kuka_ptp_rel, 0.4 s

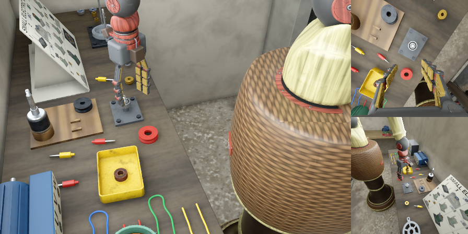R joints 22 20 39 101 1 19 -164, 471 -180 118, 2 0 -100, -63 -78 -1, 74. Torso joints 353. Camera 309 561 699, 4 -74 -67, -100 -4 -1

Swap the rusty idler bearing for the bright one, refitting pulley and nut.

PTP_REL {A1 -4.72, A2 -1.72, A3 4.26, A4 5.07, A5 -0.01, A6 -7.55, A7 3.01}
GRIP(73.3)
